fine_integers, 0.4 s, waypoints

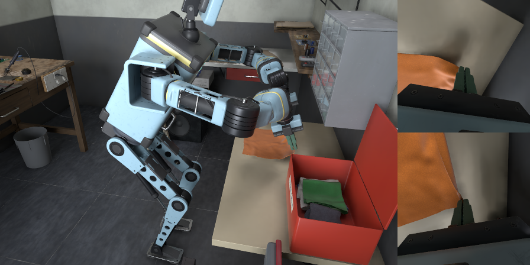R 580 -102 60, 40 2 -92, 92 -1 40, 2. L 579 118 64, 41 -9 -91, 91 2 41, 2. Base. Camera 430 -1146 672, -19 85 -49, 97 22 0
57998,-10227,6047,20071,19972,4350,173,57871,11781,6424,19509,19492,3353,155,0,0,0

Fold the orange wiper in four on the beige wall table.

57167,-10200,6648,20072,19967,4360,0,57043,11719,7010,19502,19489,3359,0,-28,-7,1
